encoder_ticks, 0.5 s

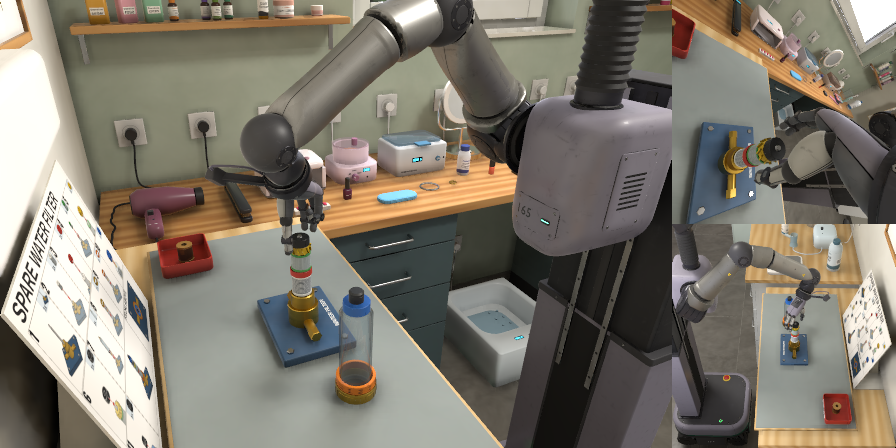R joints 141 -12 8 83 -17 -88 150, 464 -127 186, 0 0 -100, -67 -74 0, 64, tips 12 1 105, 20 78 105, 5 77 105, -8 34 55. Torso joints 791. Base. Camera 652 501 533, -33 -83 -45, -93 37 -1
3654,1915,2141,2993,1859,1045,3757,64,12,1,105,20,78,105,5,77,105,-8,34,55,791,0,0,2048

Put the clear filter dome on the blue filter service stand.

3686,1917,2140,2974,1863,999,3736,64,13,0,104,20,78,105,5,77,105,-9,34,54,791,0,0,2048
